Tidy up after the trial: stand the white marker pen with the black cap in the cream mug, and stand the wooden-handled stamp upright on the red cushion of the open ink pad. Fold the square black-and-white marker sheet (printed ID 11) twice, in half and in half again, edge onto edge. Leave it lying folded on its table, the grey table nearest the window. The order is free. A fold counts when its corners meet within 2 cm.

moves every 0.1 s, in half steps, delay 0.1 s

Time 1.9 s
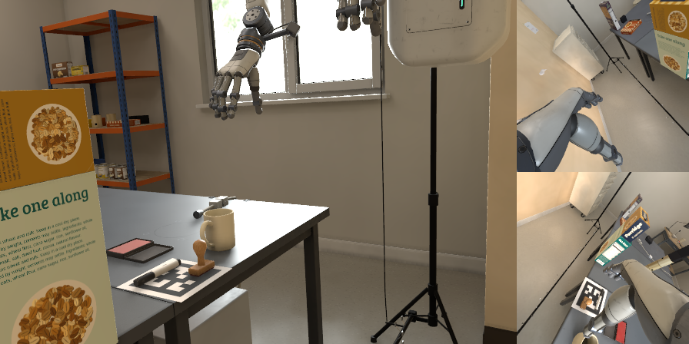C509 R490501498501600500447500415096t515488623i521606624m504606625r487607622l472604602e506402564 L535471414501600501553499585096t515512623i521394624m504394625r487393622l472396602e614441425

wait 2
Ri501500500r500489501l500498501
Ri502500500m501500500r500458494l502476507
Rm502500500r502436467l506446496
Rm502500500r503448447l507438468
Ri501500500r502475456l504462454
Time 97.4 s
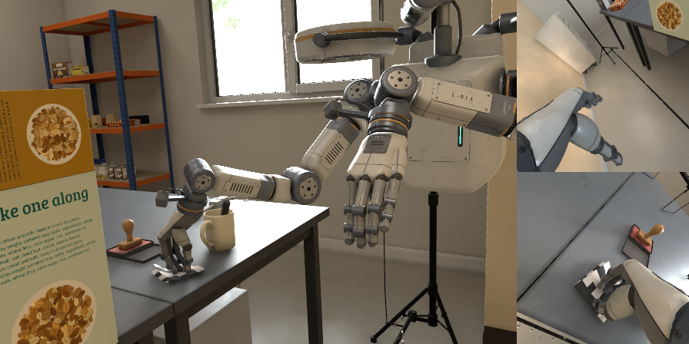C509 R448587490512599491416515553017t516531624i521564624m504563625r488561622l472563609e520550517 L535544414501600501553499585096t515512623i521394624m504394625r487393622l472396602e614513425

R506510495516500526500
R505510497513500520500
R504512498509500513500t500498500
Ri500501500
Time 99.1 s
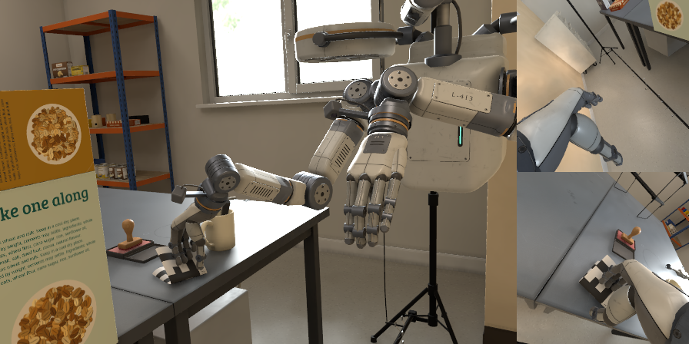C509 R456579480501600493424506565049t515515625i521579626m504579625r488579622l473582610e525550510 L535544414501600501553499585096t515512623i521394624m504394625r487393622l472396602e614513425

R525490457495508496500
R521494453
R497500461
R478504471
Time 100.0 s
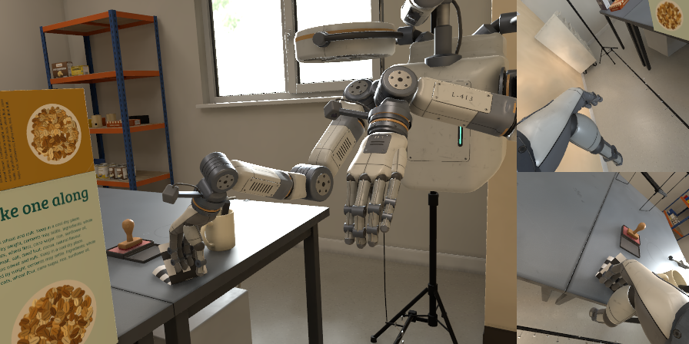C509 R457578469503600491426508567050t515514625i521579626m504579625r488580622l473582610e524544501 L535544414501600501553499585096t515512623i521394624m504394625r487393622l472396602e614513425

R492508515
R485518528
R484526526
R489530517
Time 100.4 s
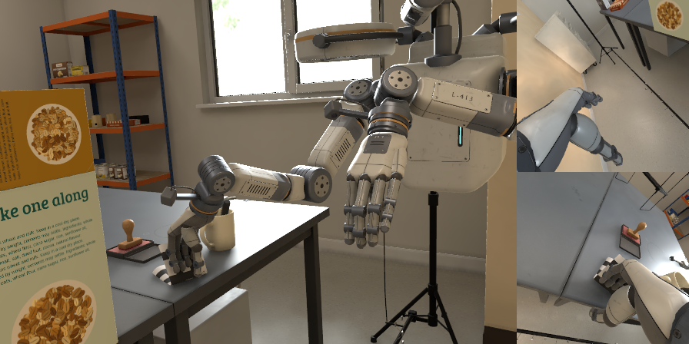C509 R454582473503600491426509567050t515514625i521579626m504579625r488580622l473582610e523546504 L535544414501600501553499585096t515512623i521394624m504394625r487393622l472396602e614513425

R492530511
R495528507
R499524503
R502516499
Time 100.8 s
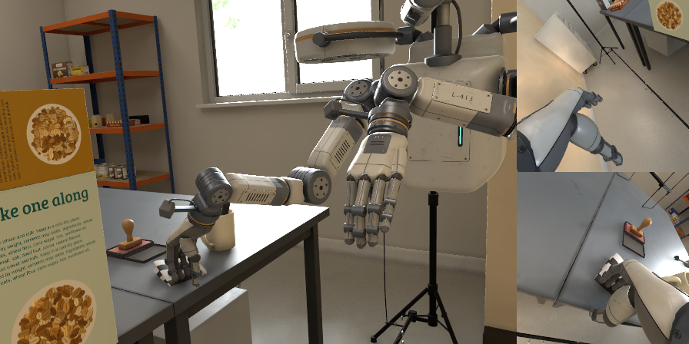C509 R453587475502600491426508567049t515514625i521579625m504578625r488580622l473582610e523547505 L535544414501600501553499585096t515512623i521394624m504394625r487393622l472396602e614513425

R504516498
R503518496
R504512498m500502501
R504504498m500502502
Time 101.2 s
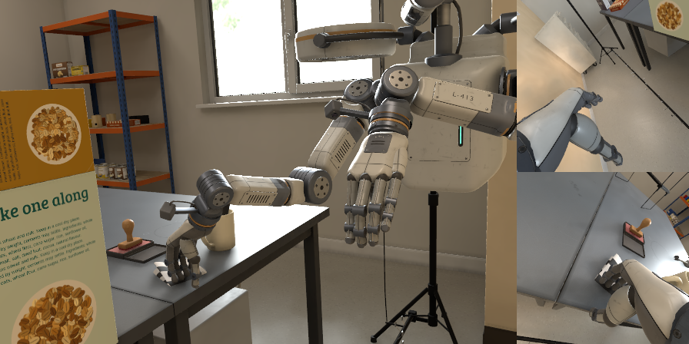C509 R453587475501600491426507567049t515514625i521579625m504578624r488580622l473582610e523547505 L536544415501600501553499585096t515512623i521394624m504394625r487393622l472396602e614513425

R508490494m500502502
R513476486m500502502
R520464474
R530462471m500500499
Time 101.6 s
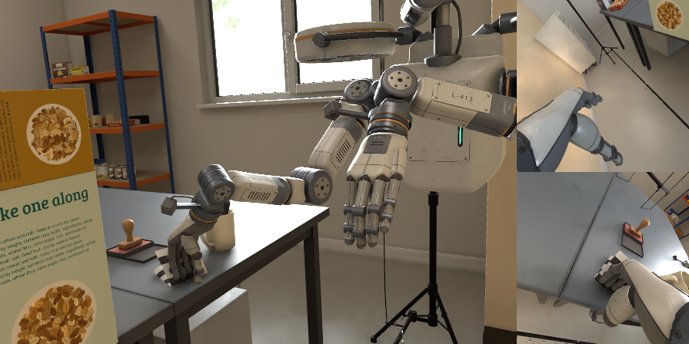C509 R456582472503600491426508567051t515514625i521579626m504580627r488580622l473582610e524546503 L535544414501600501553499585096t515512623i521394624m504394625r487393622l472396602e614513425

R545472492m500499499
R555484519
R553494531
R541498530e520530530
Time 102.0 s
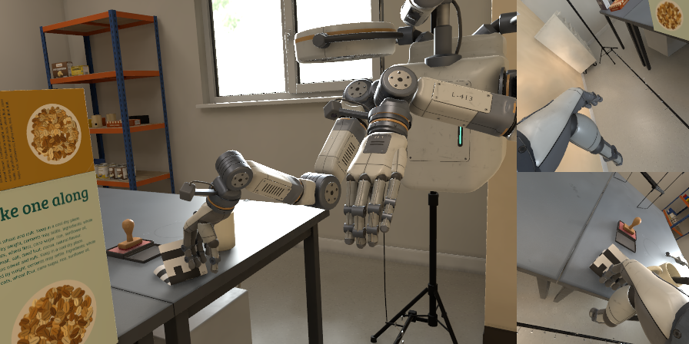C509 R466578474503600491426508567050t515514625i521580626m504580626r488580622l473582610e530552506 L535544414501600501553499585096t515512623i521394624m504394625r487393622l472396602e614513425

R524502519
hold
R500500500
hold
hold
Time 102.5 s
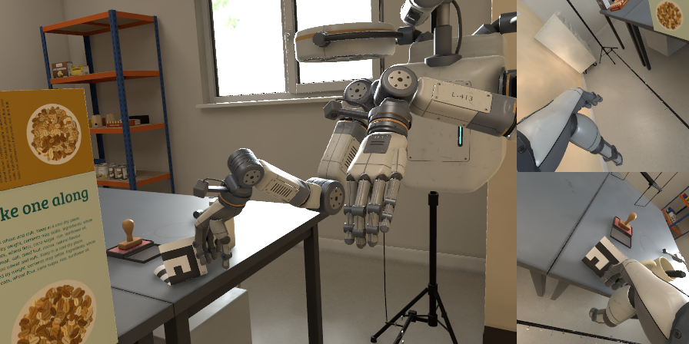C509 R469578476503600491426508567050t515514625i521580626m504580626r488580622l473582610e531554508 L535544414501600501553499585096t515512623i521394624m504394625r487393622l472396602e614513425

hold
R486508512
R474516523
R475526525
R483530516
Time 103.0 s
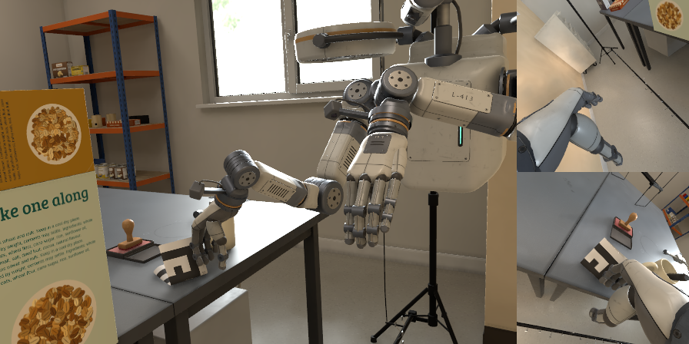C509 R465580479503600491426509567050t515514625i521580626m504580626r488580622l473582610e530554511 L535544414501600501553499585096t515512623i521394624m504394625r487393622l472396602e614513425

R490530512
R495528507
R499524503
R502518499
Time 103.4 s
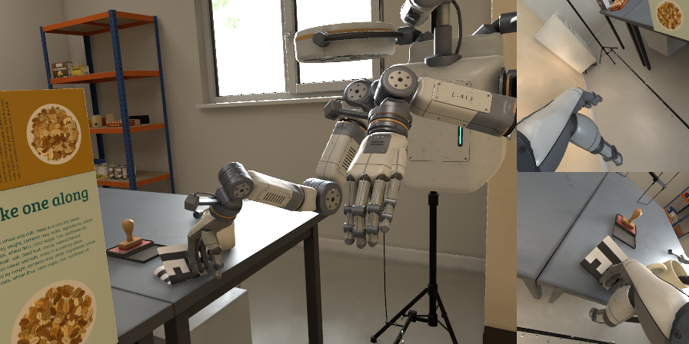C509 R463587482503600491426509567050t515514625i521580626m504579625r488580622l473582610e531555512 L535544414501600501553499585096t515512623i521394624m504394625r487393622l472396602e614513425

R504514498
R505514497
R504510498
R504504498m500501501
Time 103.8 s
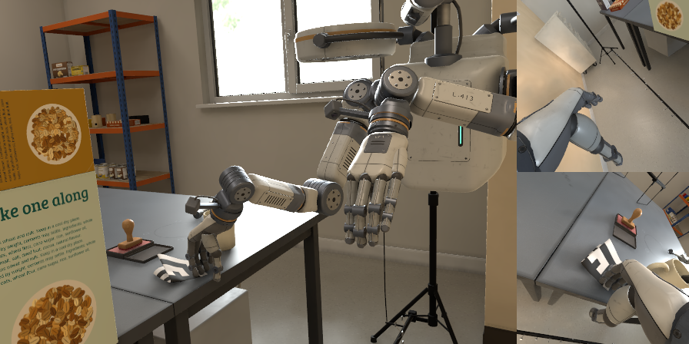C509 R463587482502600491426507567049t515514625i521579625m504579625r488580622l473582610e531556512 L535544415501600501553499585096t515512623i521394624m504394625r487393622l472396602e614513425

R503492496
R507480492m500501501
R513470482
R519468472
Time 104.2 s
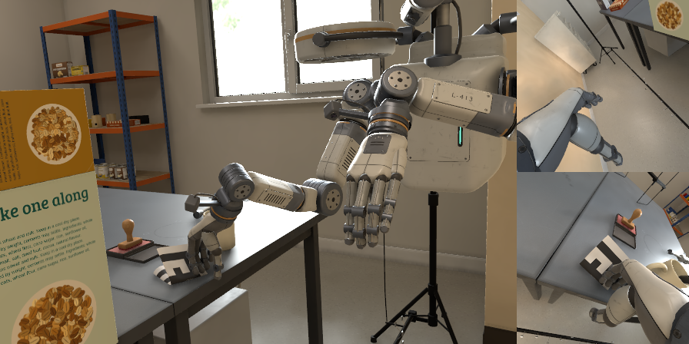C509 R464584481503600491426508567050t515514625i521579626m504580626r488580622l473582610e531555511 L535544414501600501553499585096t515512623i521394624m504394625r487393622l472396602e614513425

R519472467m500499500
R512476467
R496484471
R482494478
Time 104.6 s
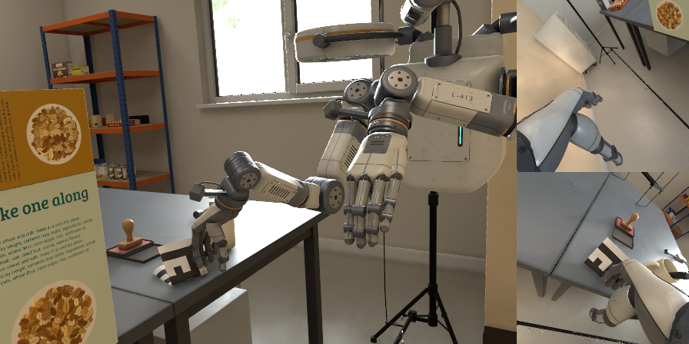C509 R468578473503600491426508567050t515514625i521579626m504579626r488580622l473582610e530552505 L535544414501600501553499585096t515512623i521394624m504394625r487393622l472396602e614513425

R483500489
hold
hold
hold
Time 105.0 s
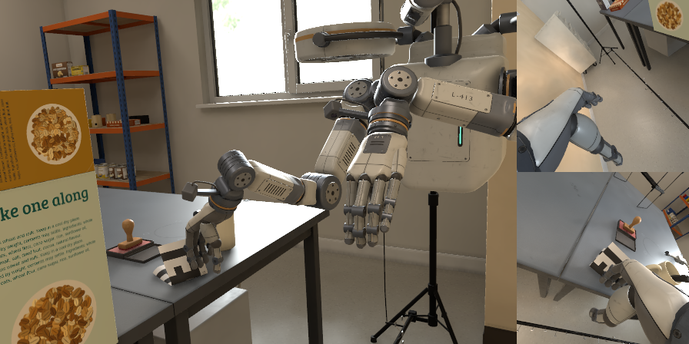C509 R465578471503600491426508567050t515514625i521579626m504579626r488580622l473582610e529550504 L535544414501600501553499585096t515512623i521394624m504394625r487393622l472396602e614513425

R485502515503508496500
R469502527504516495500
R459504538505522493500
R457510538505522493500
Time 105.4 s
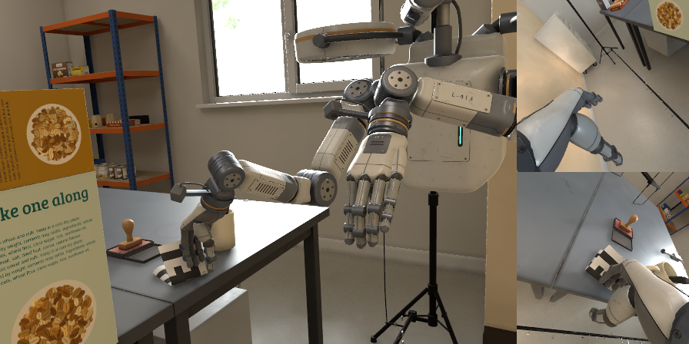C509 R459579476506600493434509574050t515514625i521579626m504579626r488580622l473582610e524546503 L535544414501600501553499585096t515512623i521394624m504394625r487393622l472396602e614513425

R464520535504514495500
R477530526
R488534515
R494532510
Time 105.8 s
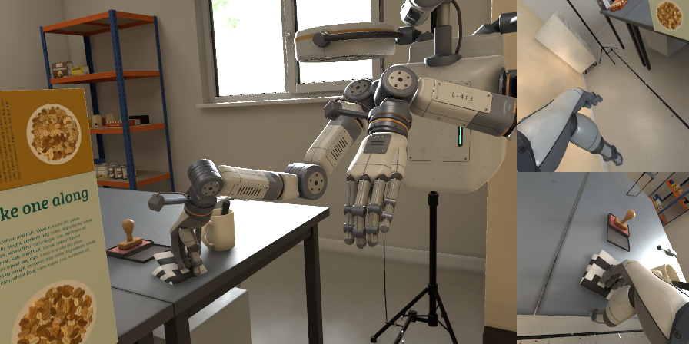C509 R454585482508600495439509579050t515514625i521579626m504579626r488580622l473582610e521544505 L535544414501600501553499585096t515512623i521394624m504394625r487393622l472396602e614513425

R497522506
R499512503
R502510499m500501500
R502512499
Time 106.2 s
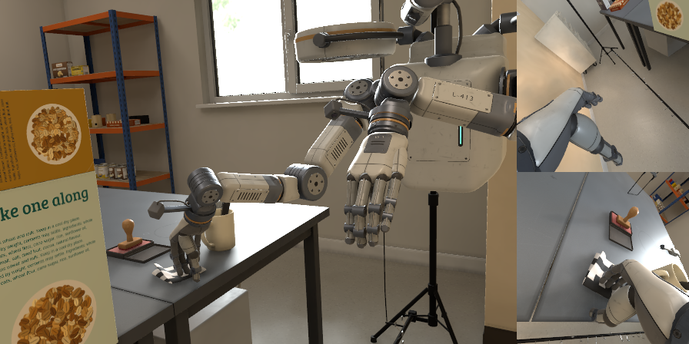C509 R453587483507600495439508579049t515514625i521578625m504578625r488580622l473582610e521544505 L535544414501600501553499585096t515512623i521394624m504394625r487393622l472396602e614513425

Rm500502500
hold
Ri501502500m501503500
R502510499499500498500i501503500
hold
Rm500503501
R502508499
R502494499i500503501
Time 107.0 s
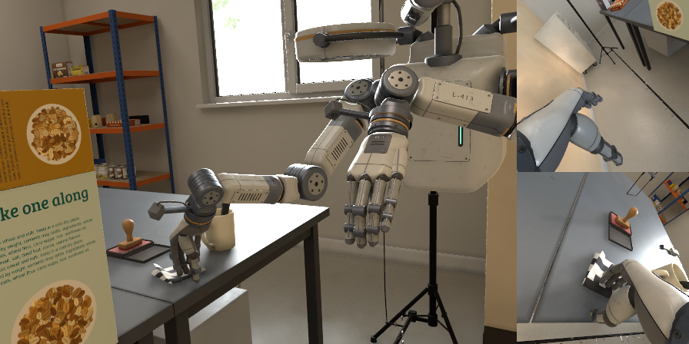C509 R453587483506600495439507579050t515514625i521579625m504579625r488580622l473582610e521544505 L535544414501600501553499585096t515512623i521394624m504394625r487393622l472396602e614513425

R502480499
R502468499
R504462495i500499500m500499500
R516468487i500498500m500498500
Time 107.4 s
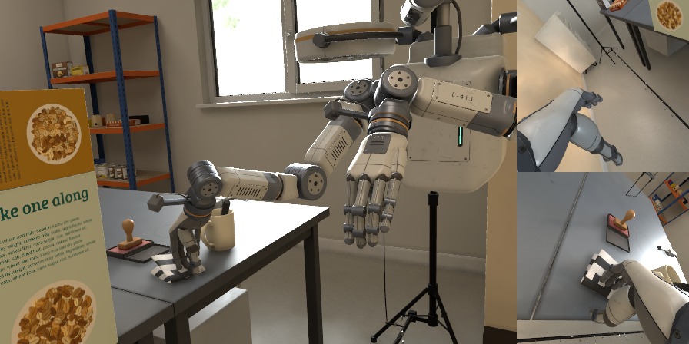C509 R454581483507600495439508579052t515514625i521581626m504581626r488580622l473582610e520544505 L535544414501600501553499585096t515512623i521394624m504394625r487393622l472396602e614513425

R532474474
R547482464
R554488460
R545492465
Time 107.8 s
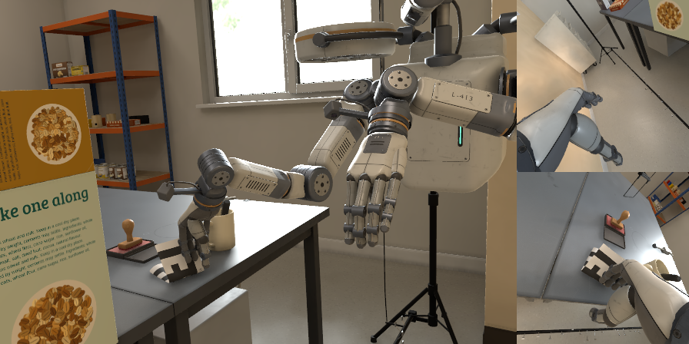C509 R463577476507600495439508579050t515514625i521580626m504580626r488580622l473582610e525545501 L535544414501600501553499585096t515512623i521394624m504394625r487393622l472396602e614513425

R533494473
R518496486
hold
R500502500
